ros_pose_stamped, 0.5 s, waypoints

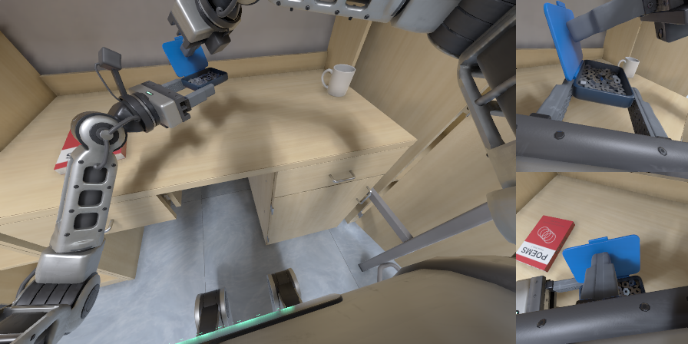R 577 23 230, 64 52 -57, 64 -77 1, 0. L 534 19 171, 64 -77 0, -77 -64 0, 64. Camera 114 -18 348, 62 -15 -77, -24 -97 0
right_pose: {position: {x: 0.5773, y: 0.0235, z: 0.2305}, orientation: {x: -0.832, y: -0.303, z: -0.438, w: 0.152}}
right_gripper: {position: 0.0000}
left_pose: {position: {x: 0.5338, y: 0.0190, z: 0.1711}, orientation: {x: 0.641, y: -0.300, z: 0.640, w: 0.300}}
left_gripper: {position: 0.0640}

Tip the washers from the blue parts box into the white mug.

right_pose: {position: {x: 0.5820, y: 0.0279, z: 0.2273}, orientation: {x: -0.832, y: -0.303, z: -0.439, w: 0.152}}
left_pose: {position: {x: 0.5338, y: 0.0190, z: 0.1719}, orientation: {x: 0.638, y: -0.300, z: 0.643, w: 0.299}}
left_gripper: {position: 0.0536}
